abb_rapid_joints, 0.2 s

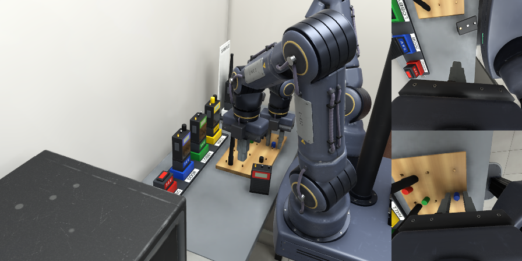R joints 13 21 12 143 -59 29 -36, 269 -213 31, 0 0 -100, -100 0 0, 30. L joints -26 8 9 128 -21 57 129, 280 99 170, 0 0 -100, -99 17 0, 0. Torso joints 540. Base. Camera 17 915 763, 38 -77 -52, -89 -45 1
T_ROB_R: MoveAbsJ [13.0,21.3,12.2,142.7,-58.8,28.7,-36.4], vmax, fine, tool0;
T_ROB_R: g_MoveTo 30.0;
T_ROB_L: MoveAbsJ [-25.8,8.4,9.2,128.2,-21.5,57.1,129.2], vmax, fine, tool0;
T_ROB_L: g_MoveTo 0.0;
Set_torso [540.0];
Set_base [0.0,0.0,0.0];

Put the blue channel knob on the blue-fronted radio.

T_ROB_R: MoveAbsJ [13.0,21.4,12.1,142.7,-59.0,28.6,-36.3], vmax, fine, tool0;
T_ROB_R: g_MoveTo 0.0;
Set_base [-0.1,0.0,0.0];
